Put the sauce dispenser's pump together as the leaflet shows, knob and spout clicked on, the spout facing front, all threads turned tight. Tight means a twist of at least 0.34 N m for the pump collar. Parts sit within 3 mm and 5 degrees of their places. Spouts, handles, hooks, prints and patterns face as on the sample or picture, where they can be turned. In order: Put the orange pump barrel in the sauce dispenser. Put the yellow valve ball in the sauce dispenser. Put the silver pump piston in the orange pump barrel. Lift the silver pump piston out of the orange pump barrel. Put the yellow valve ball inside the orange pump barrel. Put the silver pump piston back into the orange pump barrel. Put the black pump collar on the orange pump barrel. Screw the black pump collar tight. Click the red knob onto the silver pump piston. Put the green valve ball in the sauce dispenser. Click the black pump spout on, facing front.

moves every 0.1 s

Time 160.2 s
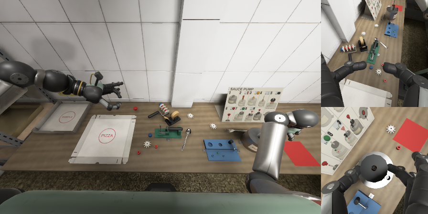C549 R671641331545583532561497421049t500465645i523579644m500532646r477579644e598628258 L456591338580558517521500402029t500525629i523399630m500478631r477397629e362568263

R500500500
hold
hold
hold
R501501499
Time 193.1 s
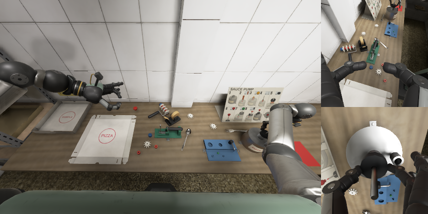C549 R671661330499600499500499400047t500467645i523577645m500531647r477578645e613607277 L456591337580558517521500402029t500525629i523399630m500478631r477397629e362568262

R500498498500514500500e499500501
R500498498500515500500
R500498498500515500500
R501498498500515500500e499500501
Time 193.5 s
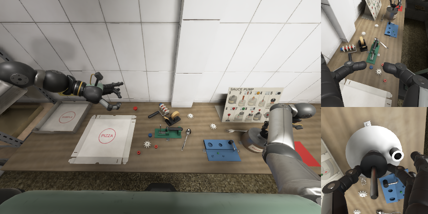C549 R671661330499600499479499402046t500467645i523577645m500531647r477578645e613607277 L456591337580558517521500402029t500525629i523399630m500478631r477397629e362568262

R501498498501514500500
R500499498500500500500
R500499498
hold
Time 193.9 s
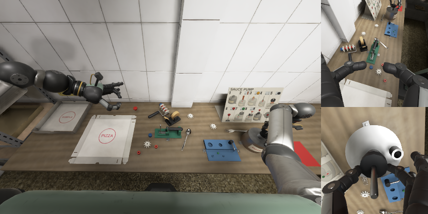C549 R671661330499600499477498403046t500467645i523577645m500530646r477578645e613608276 L456591337580558517521500402029t500525629i523399630m500478631r477397629e362568262

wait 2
Rt500522494m500464486
Rt500520495i500502500m500469490r500501499
Rt500506502i500508496m500483498r500508495
Rt500482506i500514492m500510505r500516490
Rt500463501i500518489m500533502r500519488
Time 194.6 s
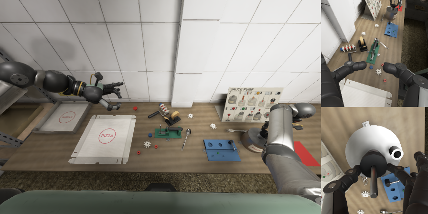C549 R671661330499600499476499403051t500463648i523585641m500532649r477585641e613608276 L456591337580558517521500402029t500525629i523399630m500478631r477397629e362568262

Rt500462498i500517489m500541499r500514490
Rt500473495i500512491m500531496r500508494
Rm500516496r500505496
Rr500503498
